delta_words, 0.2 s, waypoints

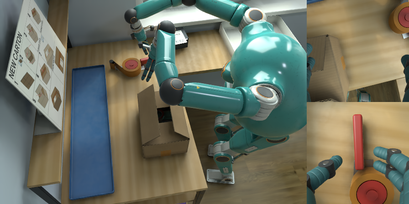R -59 1019 1109, 27 96 8, 30 0 -95, 46, tips 0 -32 145, 12 31 147, -12 31 146. L -42 899 855, -34 94 5, 13 -1 99, 126, tips 0 75 145, 12 -74 147, -12 -74 147. Base. Camera 1144, -2 81 58, 100 2 0

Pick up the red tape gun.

R left 4 down 43 near 1 tipaway 0t500500500m500500501 L right 0t500500500i500500500m500500500
